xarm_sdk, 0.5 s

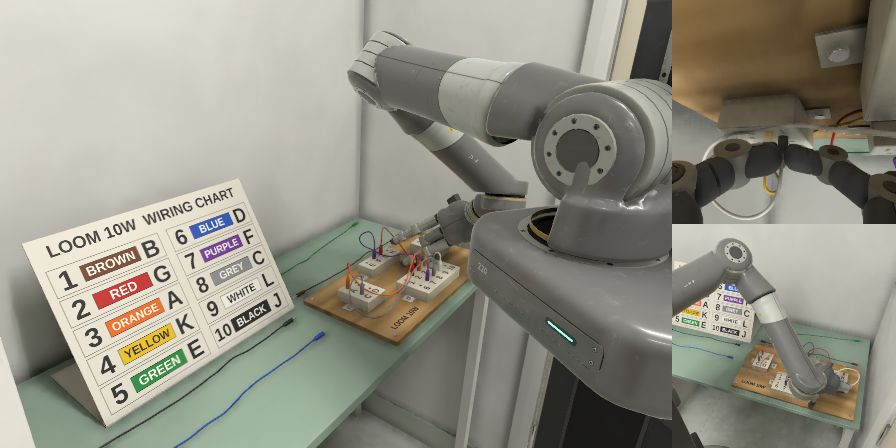R -95 -619 53, 18 -71 -68, 97 26 -2, 1, tips 0 -14 158, 30 102 173, 0 10 161, -30 102 173. Base. Camera 464 377 562, -27 -88 -38, -96 29 1
arm.set_servo_cartesian([-94.9, -619.3, 52.7, -178.1, 47.3, 106.4])
arm.set_gripper_position(5)
arm.move_thumb(0.0, -13.9, 158.4)
arm.move_index(30.3, 101.9, 172.9)
arm.move_middle(0.0, 10.2, 161.3)
arm.move_ring(-30.3, 101.7, 173.0)
base.move(0.0, 0.0, 0.0)

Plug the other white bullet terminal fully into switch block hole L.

arm.set_servo_cartesian([-105.5, -602.6, 127.7, -179.6, 44.1, 114.7])
arm.set_gripper_position(77)
arm.move_thumb(0.0, -19.1, 157.9)
arm.move_index(30.3, 131.1, 150.8)
arm.move_middle(0.0, 17.5, 160.1)
arm.move_ring(-30.3, 124.8, 156.7)
base.move(0.1, 0.0, 0.0)
